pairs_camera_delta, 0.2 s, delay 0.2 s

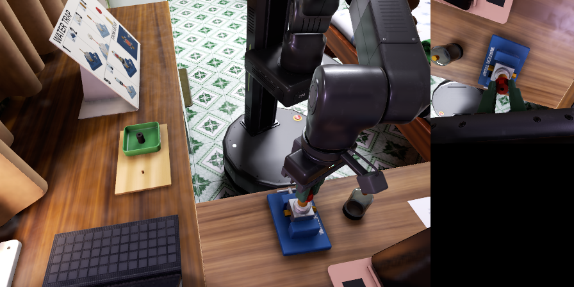R 171 88 514, 6 66 75, -85 43 -31, 18. Camera 1335, -6 -66 -75

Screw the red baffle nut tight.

position x=+0 y=+0 z=+0 grip=+23
